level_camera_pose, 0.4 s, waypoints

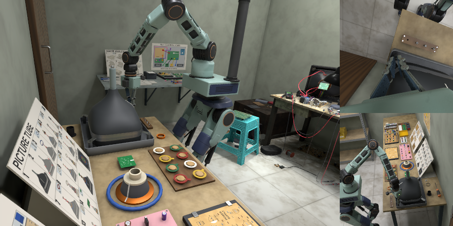R -200 407 1177, 1 100 0, 84 -1 -54, 10. Base. Camera 480, 2 34 94, 100 -6 0
R450602544501600500584499446010 B500500500

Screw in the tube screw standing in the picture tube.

R450602544500600500595499532015
